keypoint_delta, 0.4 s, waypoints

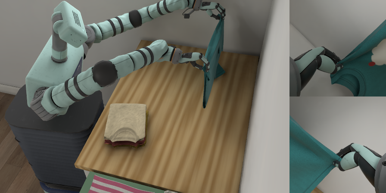R 182 930 1033, 61 76 -20, 73 -64 -23, 0, tips 13 37 102, 18 48 105, 3 46 104. L 300 929 1389, 61 76 -20, -73 65 24, 0, tips 15 -36 103, 18 -50 105, 3 -47 105. Base. Camera 1211, -5 72 69, 100 7 0

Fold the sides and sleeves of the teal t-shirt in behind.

R474526510496504499496504499t505527484i498478489m501491495 L473527509497502502497502503t503472483i498524488m501511495 B500500500
